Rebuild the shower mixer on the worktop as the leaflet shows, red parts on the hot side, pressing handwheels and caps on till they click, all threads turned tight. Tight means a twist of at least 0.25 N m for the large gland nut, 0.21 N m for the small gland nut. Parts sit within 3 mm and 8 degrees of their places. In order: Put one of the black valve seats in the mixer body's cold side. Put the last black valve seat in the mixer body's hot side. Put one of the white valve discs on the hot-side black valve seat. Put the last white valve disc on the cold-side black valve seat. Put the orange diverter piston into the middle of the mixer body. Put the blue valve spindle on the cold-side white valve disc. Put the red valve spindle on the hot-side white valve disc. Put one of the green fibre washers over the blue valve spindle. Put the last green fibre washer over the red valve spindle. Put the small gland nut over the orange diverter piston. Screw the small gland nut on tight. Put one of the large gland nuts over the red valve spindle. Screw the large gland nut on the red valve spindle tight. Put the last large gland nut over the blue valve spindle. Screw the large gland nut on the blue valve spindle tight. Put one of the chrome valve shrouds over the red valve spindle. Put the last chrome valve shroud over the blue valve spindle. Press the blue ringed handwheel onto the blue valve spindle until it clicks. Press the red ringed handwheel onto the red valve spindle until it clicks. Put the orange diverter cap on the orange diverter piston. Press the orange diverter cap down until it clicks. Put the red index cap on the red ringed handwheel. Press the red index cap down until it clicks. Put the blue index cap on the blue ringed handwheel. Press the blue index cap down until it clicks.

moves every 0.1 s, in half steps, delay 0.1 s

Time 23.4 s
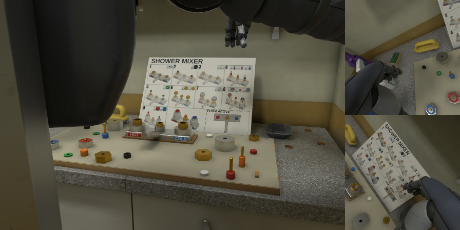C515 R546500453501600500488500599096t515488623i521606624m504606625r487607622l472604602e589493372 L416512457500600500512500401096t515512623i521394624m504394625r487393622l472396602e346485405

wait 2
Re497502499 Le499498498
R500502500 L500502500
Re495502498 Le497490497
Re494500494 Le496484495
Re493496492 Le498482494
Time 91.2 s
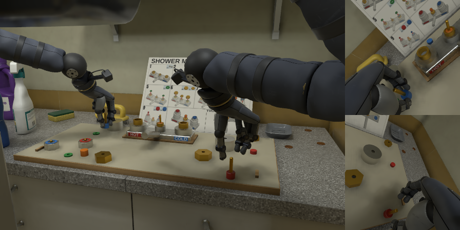C515 R536559404500600500580500560043t515518625i524576626m506576625r490540566l479540559e566512325 L448562478500600500458500409013t515469624i524441626m506440625r490460560l479460555e368485424

L592456492500514500500
L604472490500512500500t502489497r500499498l500499498e572500532
L609480490500512500500
L607480491500514500500
L604480490500514500500r499499499l500499499
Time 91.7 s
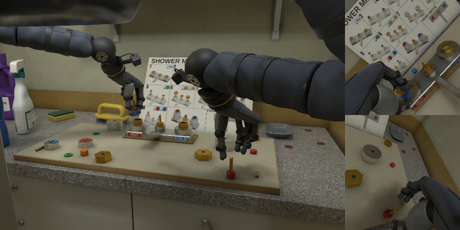C515 R536559404500600500580500560043t515518625i524576626m506576625r490540566l479540559e566511325 L474552476500600500447500415013t515469624i524441626m506440625r491460558l479460552e383483432

L604480490500512500500e589496518
L604480490500512500500e589492514
L604484490500514500500t501488497m500505498r500498499e591494507
L594502491502514499500e584500499
L575522491502512499500t501487496i498507497m500506497
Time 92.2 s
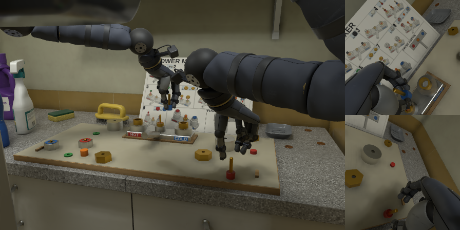C515 R536559404500600500580500560043t515518625i524576626m506576625r490540566l479540559e566512325 L503547473500600500436500423013t515469624i524442626m506439625r490458556l478459551e407483436

L545536495500512500500t502486496i498508497
L516540499500512500500t502485495m499507497
L502532499501508497500
L498516501501504497500
L498504501500502500500i498509497m500507497
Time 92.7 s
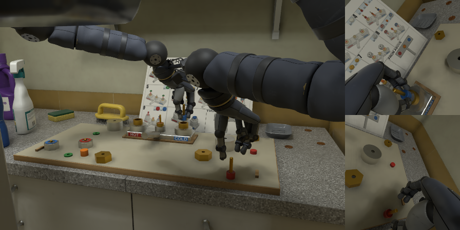C515 R536559404500600500580500560043t515518625i524576626m506576625r490540566l479540559e566512325 L511556472500600500429500429012t515468624i524442626m506440625r490457556l478459551e419486433

hold
hold
L500500500
hold
L499502498
L501504497
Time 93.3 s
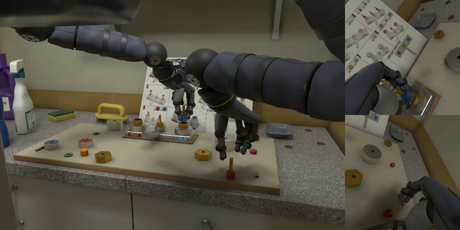C515 R536559404500600500580500560043t515518625i524576626m506576625r490540566l479540559e566512325 L511556472500600500429500430012t515468624i524442626m506440625r490457556l478459551e419486433

L501508497
L502512499
L500510500
L500506500
hold
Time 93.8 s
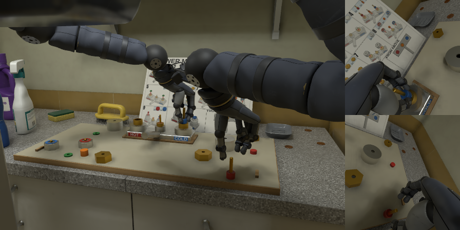C515 R536559404500600500580500560043t515518625i524576626m506576625r490540566l479540559e566512325 L512559472500600500429500430012t515468624i524442626m506440625r490457556l478459551e420487432

hold
L499502498t501489497i498506498m500505498
L500504500t500496499i499502499m500502499
Lt500501500i500499500m500499500
Lt500502500i500498500m500498500
Lt500502500i500496500m500496500
